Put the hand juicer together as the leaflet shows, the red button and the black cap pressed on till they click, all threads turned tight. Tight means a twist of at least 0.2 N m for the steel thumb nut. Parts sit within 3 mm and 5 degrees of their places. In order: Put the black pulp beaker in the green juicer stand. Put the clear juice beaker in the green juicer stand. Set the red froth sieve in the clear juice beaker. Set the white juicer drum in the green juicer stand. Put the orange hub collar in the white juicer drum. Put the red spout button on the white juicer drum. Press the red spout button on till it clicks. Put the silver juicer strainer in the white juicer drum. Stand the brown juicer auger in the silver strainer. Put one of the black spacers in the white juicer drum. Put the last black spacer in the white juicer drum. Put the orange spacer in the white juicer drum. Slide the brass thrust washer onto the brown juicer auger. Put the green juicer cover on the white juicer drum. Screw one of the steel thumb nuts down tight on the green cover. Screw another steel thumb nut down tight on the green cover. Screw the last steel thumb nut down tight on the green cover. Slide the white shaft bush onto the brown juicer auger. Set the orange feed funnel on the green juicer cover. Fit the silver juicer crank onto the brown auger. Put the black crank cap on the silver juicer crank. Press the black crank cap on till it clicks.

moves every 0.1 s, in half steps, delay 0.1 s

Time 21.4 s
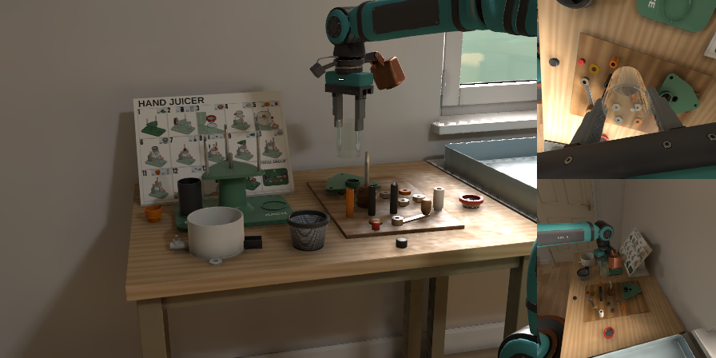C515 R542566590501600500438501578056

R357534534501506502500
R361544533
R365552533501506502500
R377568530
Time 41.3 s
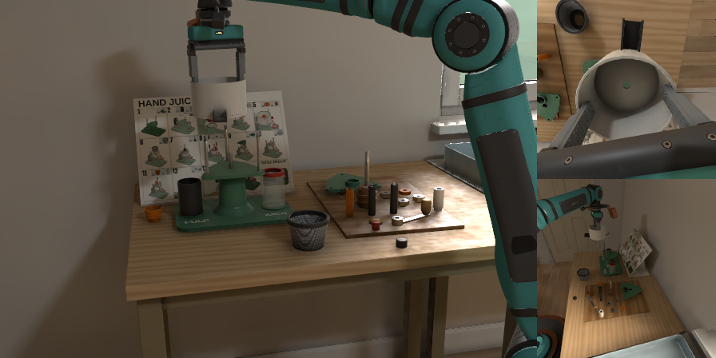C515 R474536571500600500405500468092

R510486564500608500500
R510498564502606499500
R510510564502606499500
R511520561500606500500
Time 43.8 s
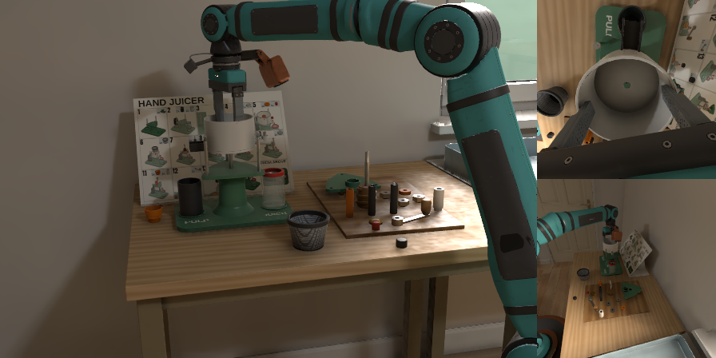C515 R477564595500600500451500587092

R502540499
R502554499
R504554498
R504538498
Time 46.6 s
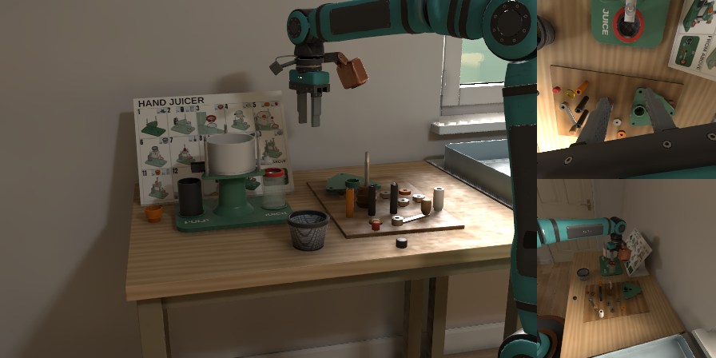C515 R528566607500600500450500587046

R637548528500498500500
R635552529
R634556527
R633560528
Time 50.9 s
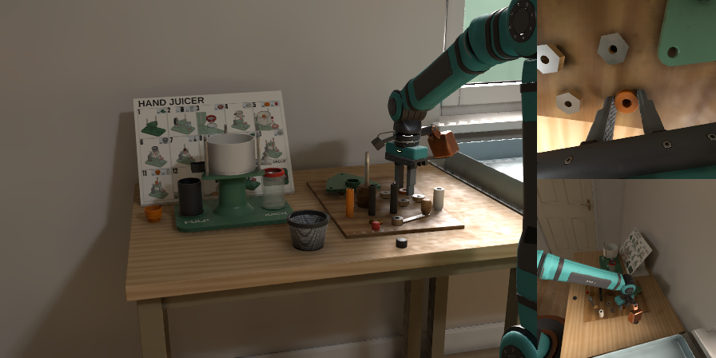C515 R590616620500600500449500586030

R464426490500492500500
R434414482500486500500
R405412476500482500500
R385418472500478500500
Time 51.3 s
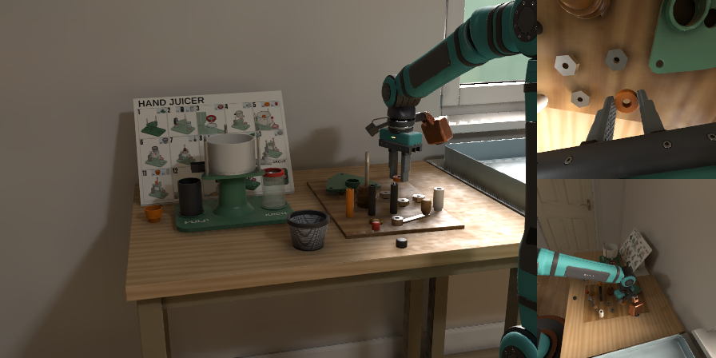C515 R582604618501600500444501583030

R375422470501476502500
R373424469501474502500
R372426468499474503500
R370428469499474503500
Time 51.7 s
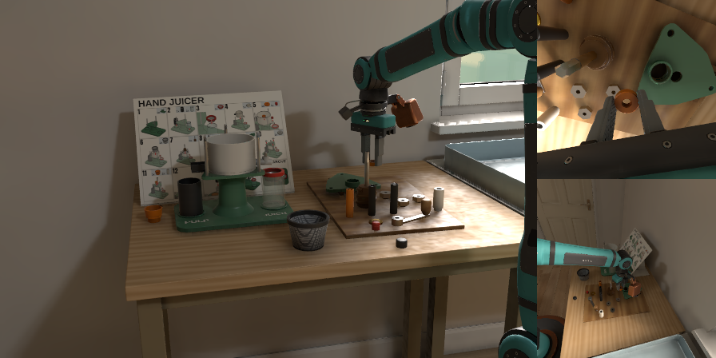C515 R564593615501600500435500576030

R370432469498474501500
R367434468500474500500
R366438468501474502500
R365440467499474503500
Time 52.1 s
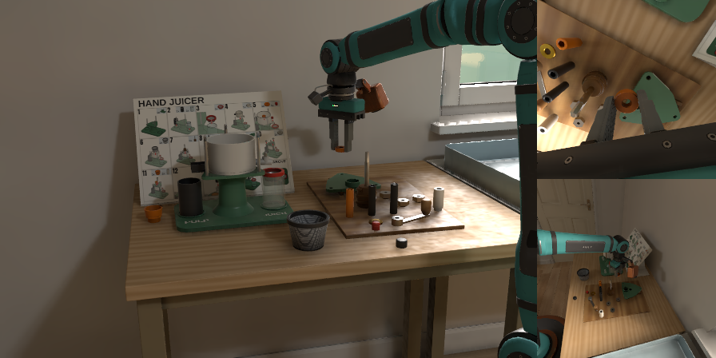C515 R543583610501600500425501566030

R365442467499472503500
R365444467499472503500
R363446467498472501500
R363448467500472500500
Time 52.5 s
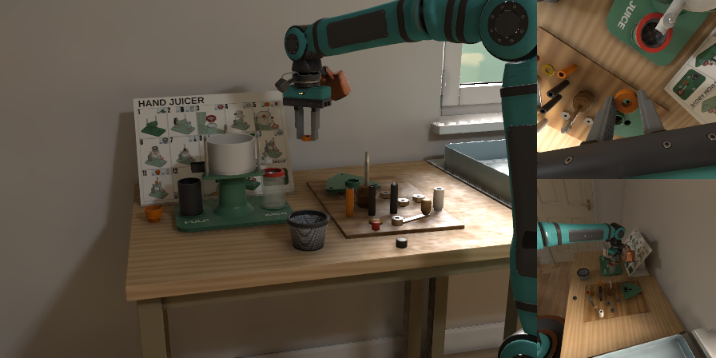C515 R522574605500600500416500554030

R363452467500472500500
R362456466501472502500
R360460467499472503500
R365470467499474503500
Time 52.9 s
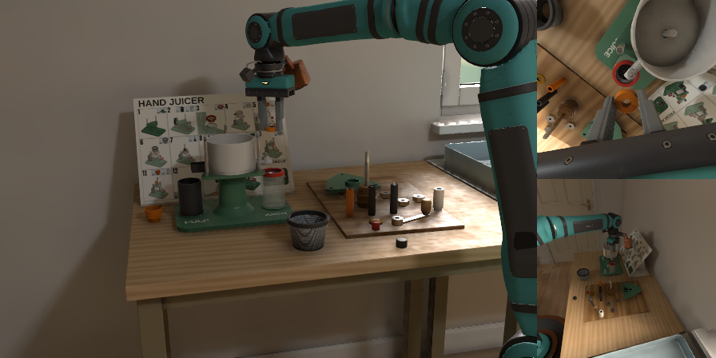C515 R499566600501600500408501540030

R370486469499474503500
R395506474498480501500
R430524482500486500500
R464530488
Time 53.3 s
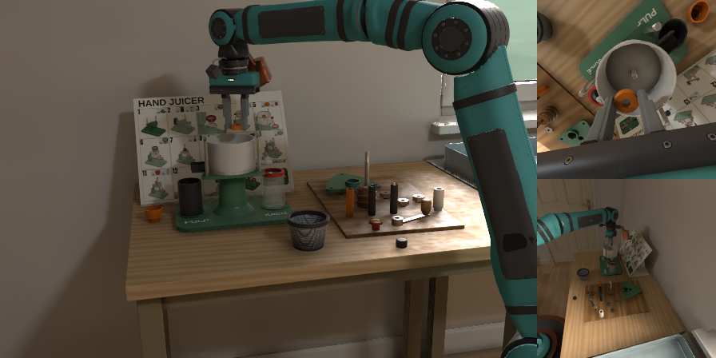C515 R480565596501600500404501527030

hold
R498508496
hold
R502498499
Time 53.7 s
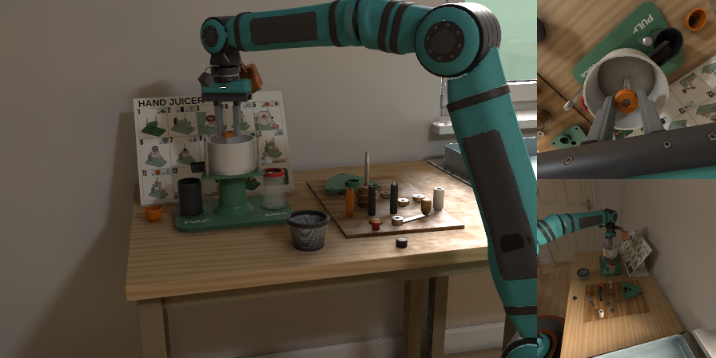C515 R476569595501600500403501526030

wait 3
R504496498
R504496500
hold
hold
R504496498
hold
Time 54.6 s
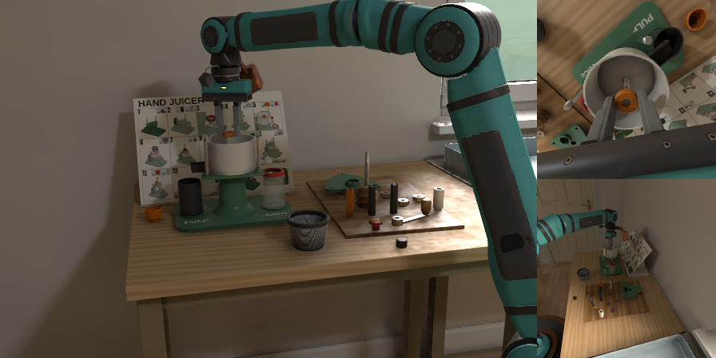C515 R477568595501600500403501526030

hold
R503510496
R501524497
R501542497
R501552497
R504546498
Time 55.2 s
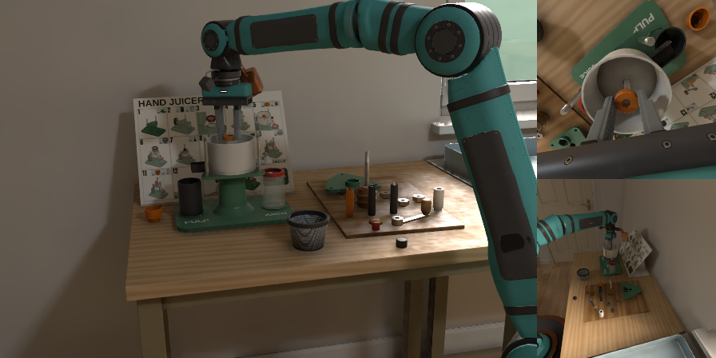C515 R477572595501600500403501526030

R504534498
R504526498
R502524499
R502536499
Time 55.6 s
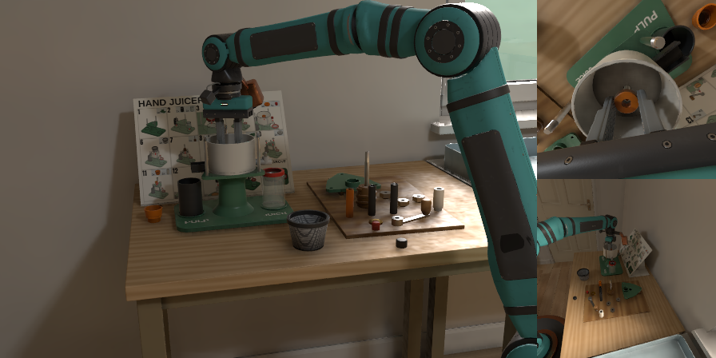C515 R477579595501600500403501526030

R502546499
R502542499
R502530499
R503516496
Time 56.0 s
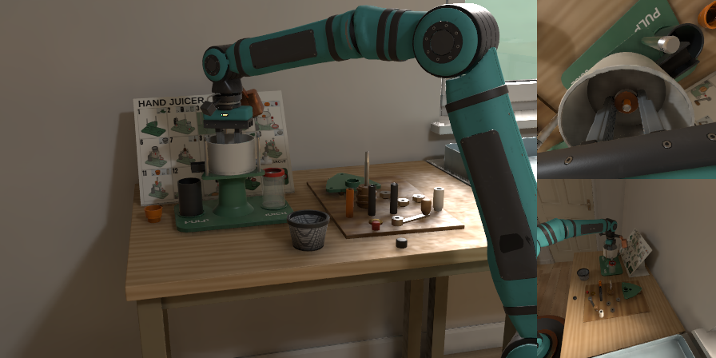C515 R477585595501600500403501526030

hold
hold
hold
R502498499498500501511
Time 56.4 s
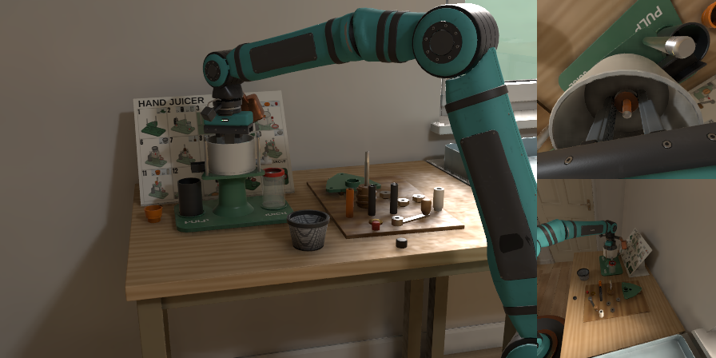C515 R477588595501600500403501526030

hold
hold
R502496499501500502500
R504488498
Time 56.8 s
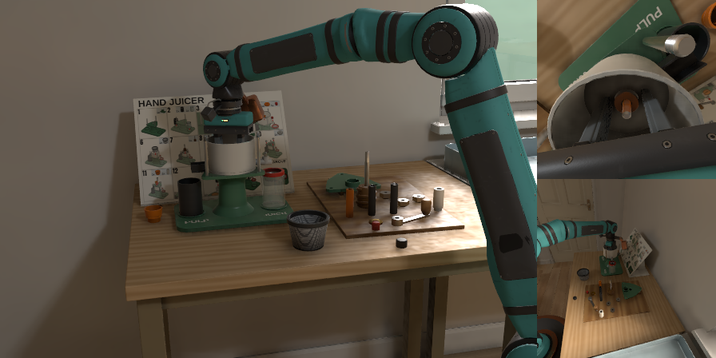C515 R477588595500600499403501526041

R504472498
R504442498
R502406499
R504376498
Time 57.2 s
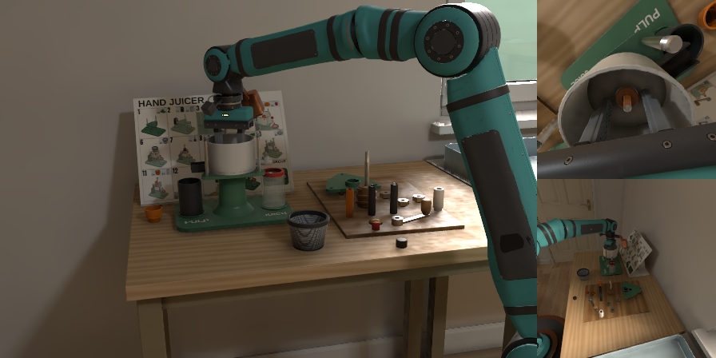C515 R477583595500600500403500526041

R509358496500498500500
R527366487502496499500
R555388476504492498500
R584428462504488498491
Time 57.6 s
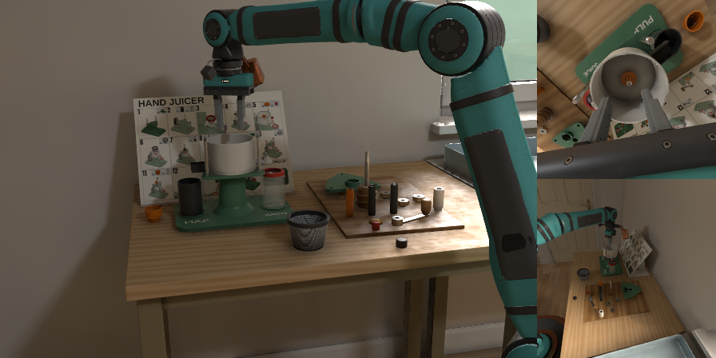C515 R480560593500600501403500524041

R610472452506484499500
R623510446506482499500
R630536443508480498500
R630548443508480498500
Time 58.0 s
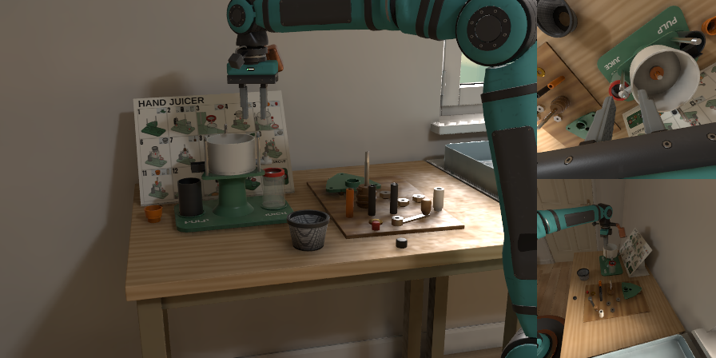C515 R495558587500600504401500516032

R628558444508480498500
R625562445508480498500
R623568446508482498500
R621572447506482499500
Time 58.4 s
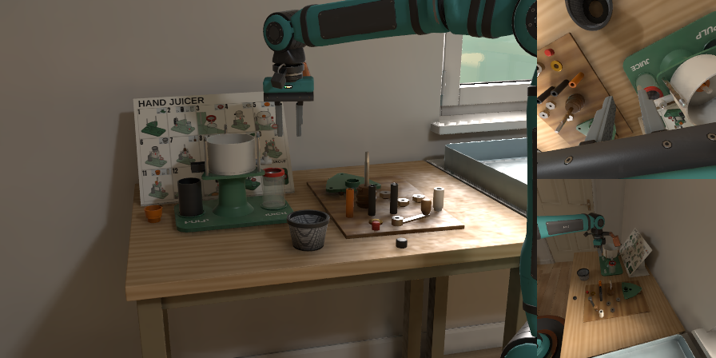C515 R515568578500600508400500505032

R621574447506482499500
R619578448507482501500
R617580449507482501500
R613584449507484501500
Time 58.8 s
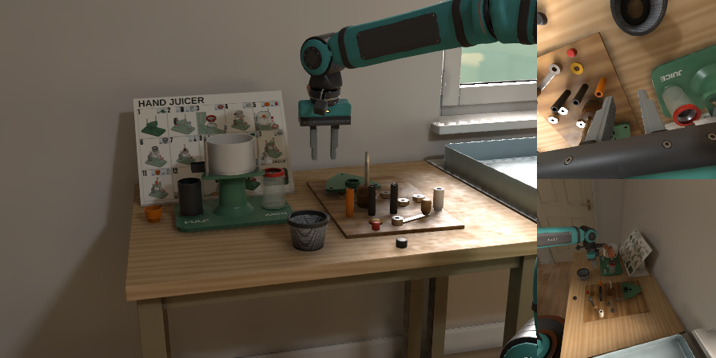C515 R534580570499599512400500495032

R611586450506484499500
R606590452506484499500
R598594456506484499500
R580590464506488499500
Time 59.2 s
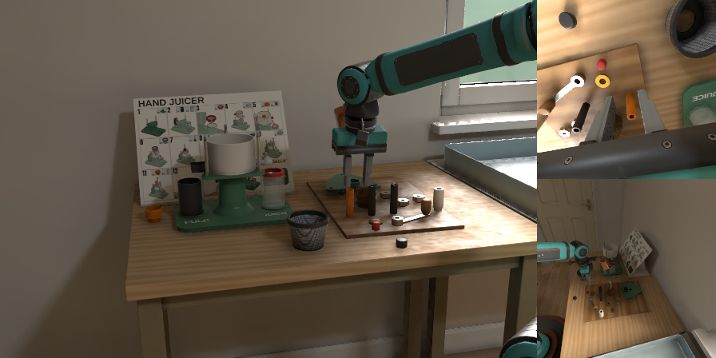C515 R551594562498599515401500486032

R554576474504492500500
R529554486
R513530494
R505512496
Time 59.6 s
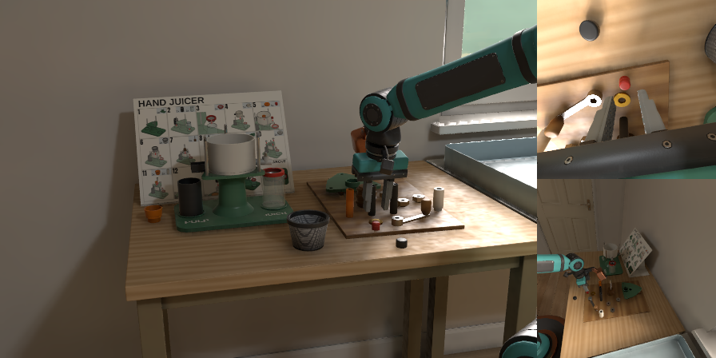C515 R559606559497599517402500482032

hold
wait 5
R499500498
hold
hold
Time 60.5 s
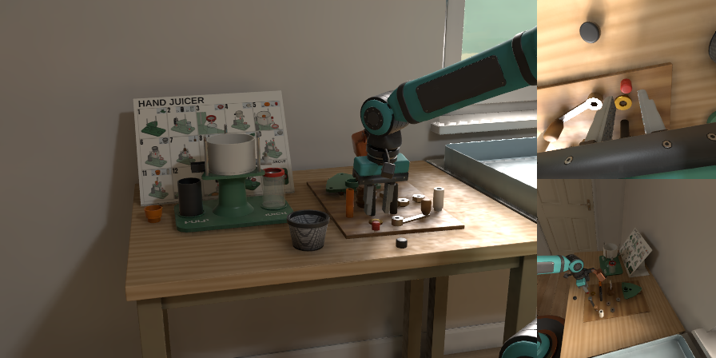C515 R560607558497599517402500481032

hold
hold
R500508500
R500518500
R499534498
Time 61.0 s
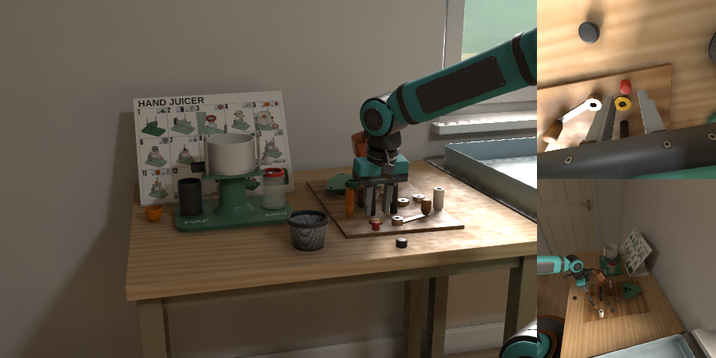C515 R559608559497598517402500481032

R501542497
R501540497
R502530499
R502518499
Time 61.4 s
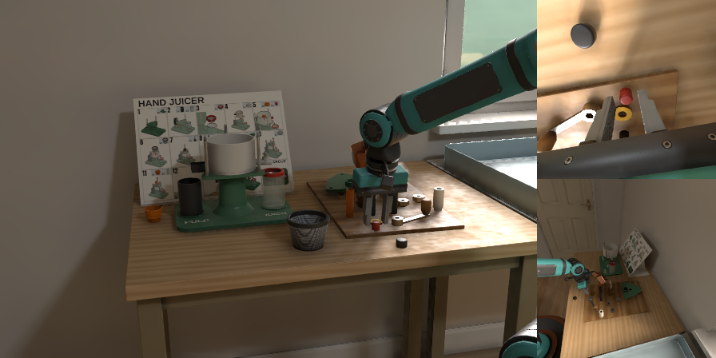C515 R559614558497599517402500481032

hold
R499502498
hold
R499498498500500500478
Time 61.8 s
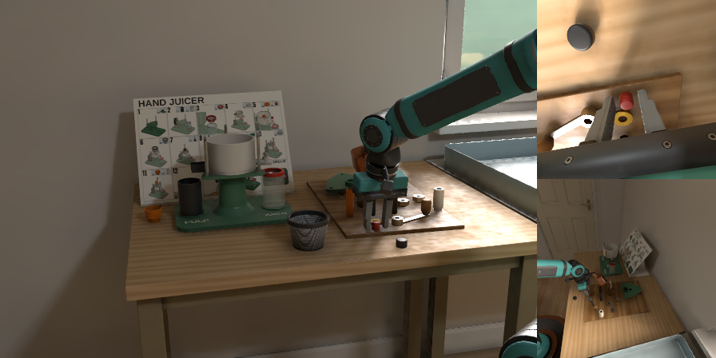C515 R559616558497599517402500481032

hold
hold
hold
R502490499
R502474499500500500493
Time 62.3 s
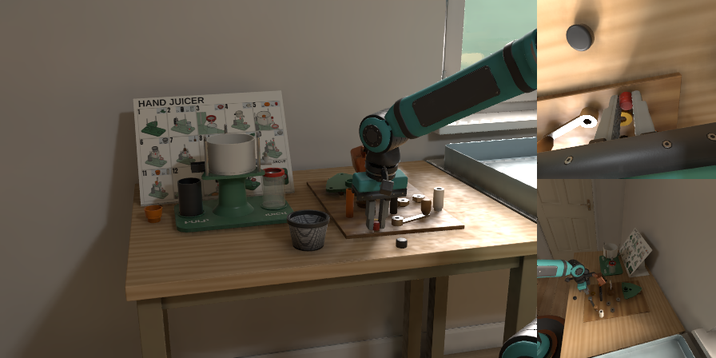C515 R559616558497599517402500481017

R498446501
R489414505
R473392517
R451386532
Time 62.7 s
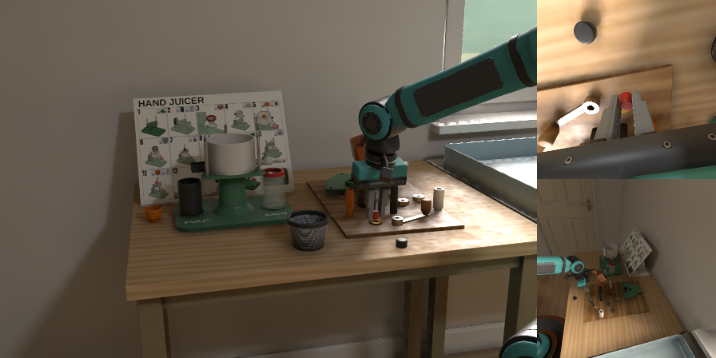C515 R558607559497599517402500481017

R429394547
R412408557
R400418565
R395426567
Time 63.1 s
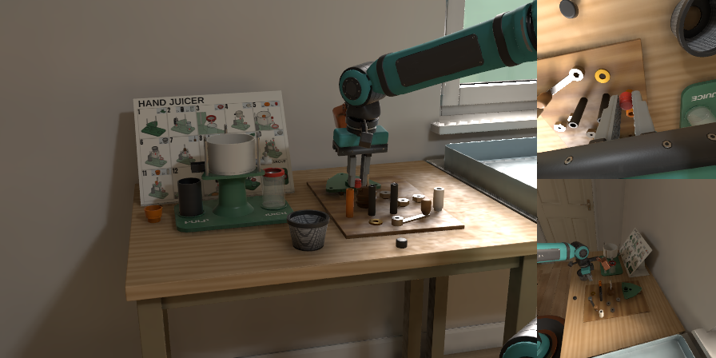C515 R548591566497599517402500481017

R391430569
R389434570
R388438571
R388442573
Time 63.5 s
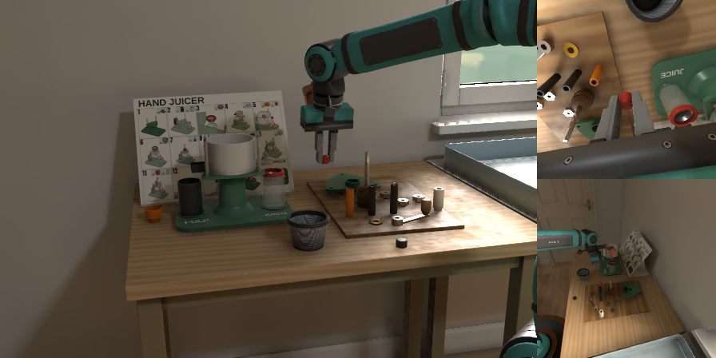C515 R530580578497599517402501481017

R389446575
R387448575
R388456573
R394468570
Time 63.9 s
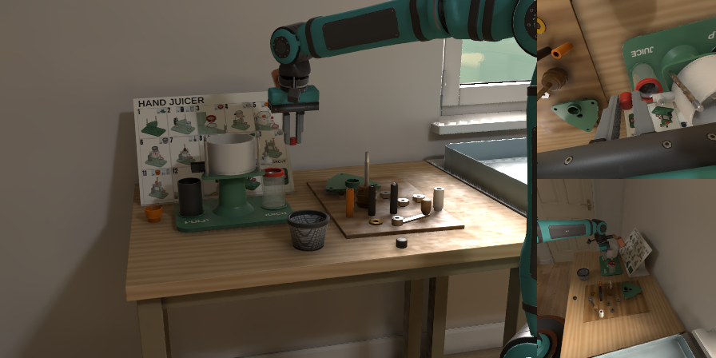C515 R510571591497599517402501481017

R414488556
R443510538
R470518521
R488514508
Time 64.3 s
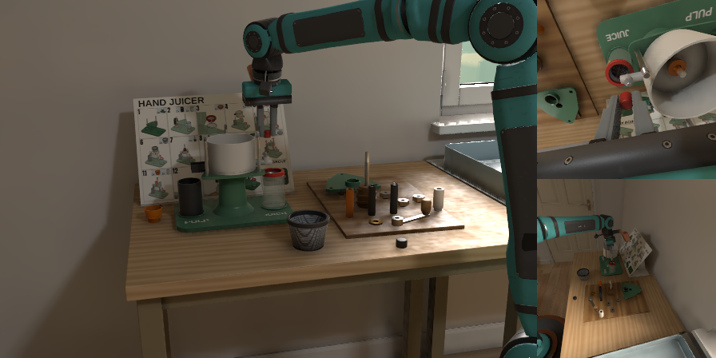C515 R499570598498599517402501481017

R496506502
hold
hold
hold
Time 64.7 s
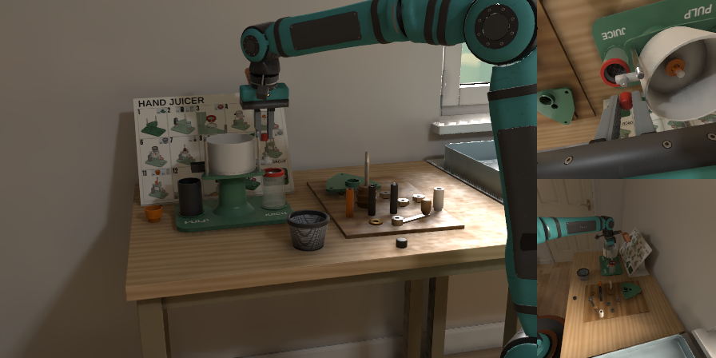C515 R498572599497599517402500481017

hold
hold
R504496498
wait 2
R504510500
R507524501
R507536501
R504540500
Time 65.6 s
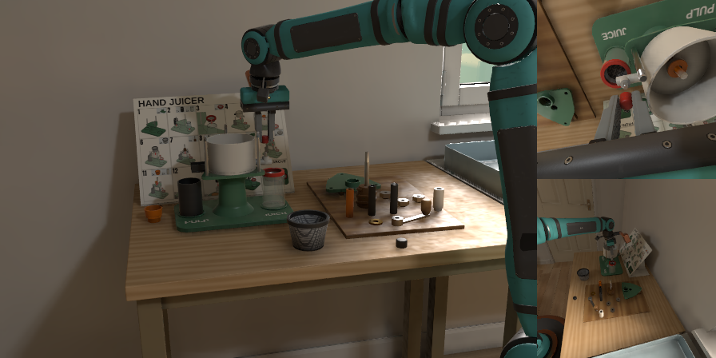C515 R498574599497599517402500481017

R504532498
R502524499
R502518499
R502516499
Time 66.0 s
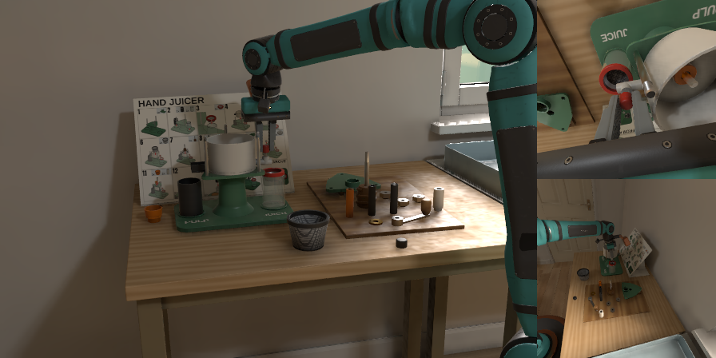C515 R498580599497599517402500481017

R504512498
R504506498
hold
hold
R504498498500500500510
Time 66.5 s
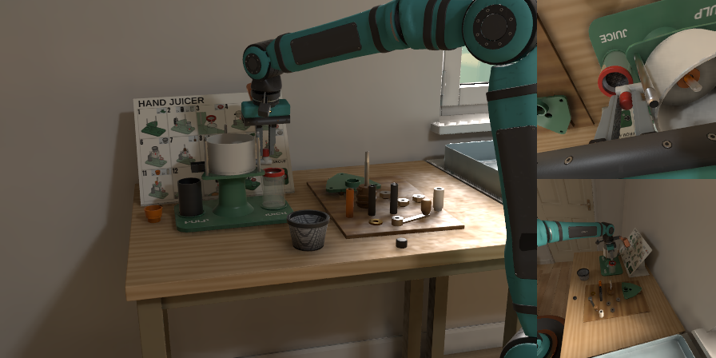C515 R498582599497599517402500481017

R504498498500500500505
hold
hold
hold
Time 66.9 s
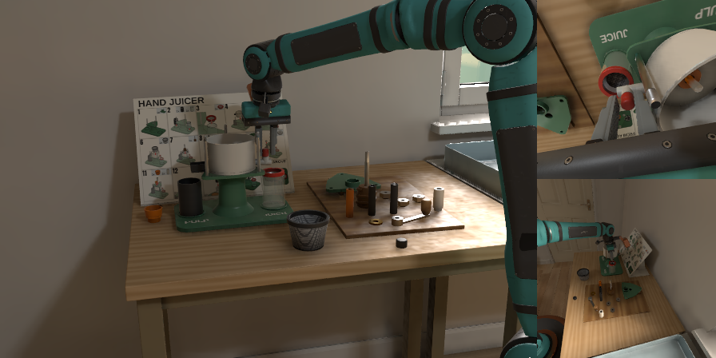C515 R498582599497599517402500481022

R504488498490500498500
R504480498481500498500
R504472498473500495500
R504470498471500496500
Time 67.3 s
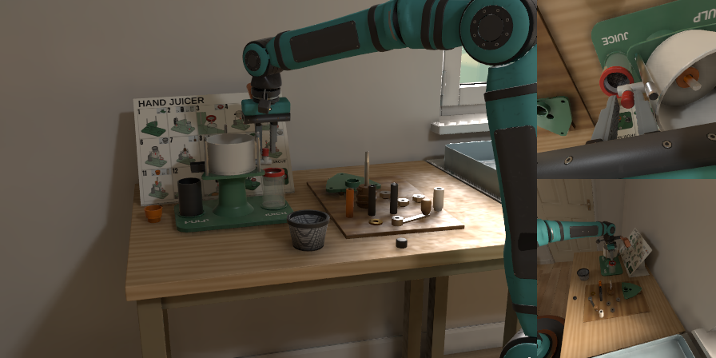C515 R498580599498599511402500481022

R504476498479498497500
hold
hold
R501496497499500498486
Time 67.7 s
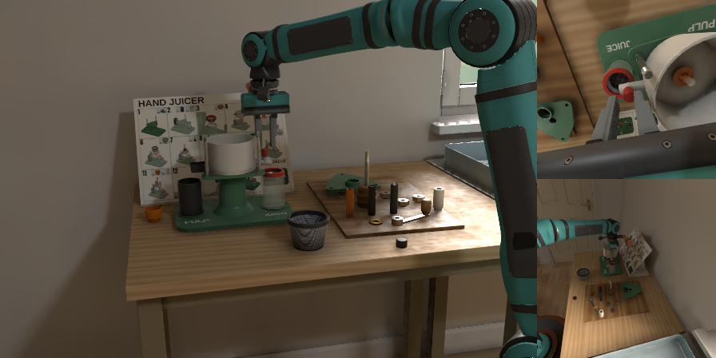C515 R499577599500600500402500481022

hold
hold
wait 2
R495500498
R488506497
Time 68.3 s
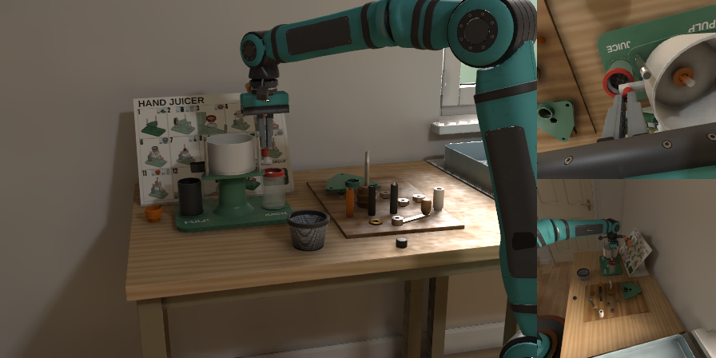C515 R498577599500600500402500481005

R487516495
R489522496
R496526497
R496530497
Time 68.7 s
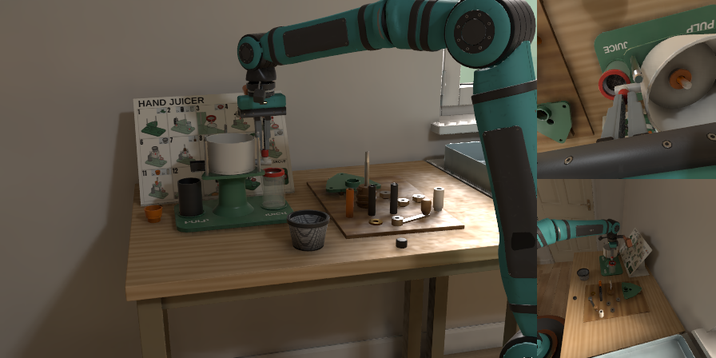C515 R497579599501600500402501481006

R497524499
R495512498
R497502499
R497496499
